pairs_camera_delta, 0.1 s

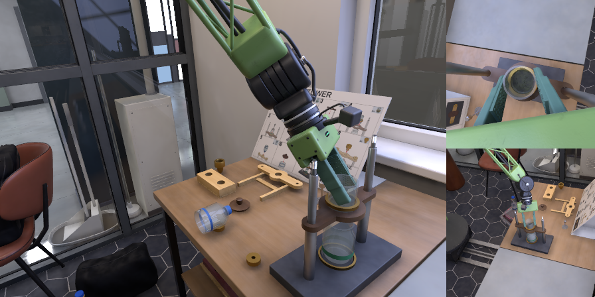R 221 81 491, 52 85 3, -53 35 -77, 47. Base. Camera 445, -8 -93 -37

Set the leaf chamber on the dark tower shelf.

position x=+0 y=+4 z=+1 grip=-9
